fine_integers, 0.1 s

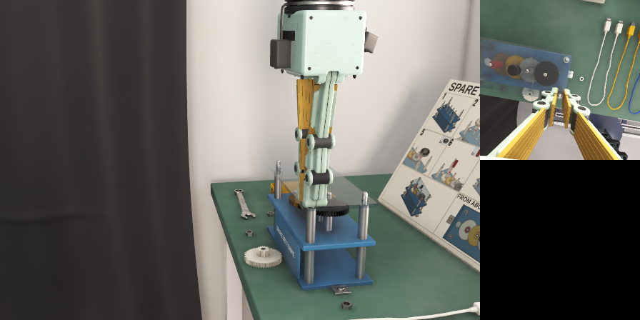R 508 -568 152, 1 0 -100, -100 -2 -1, 12. Base. Camera -143 -348 370, 95 -17 -25, -18 -98 0
50800,-56829,15195,-22443,21898,-27,1197,0,0,0

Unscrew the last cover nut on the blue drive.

50796,-56807,15086,-26124,17471,11,25,8,-2,2
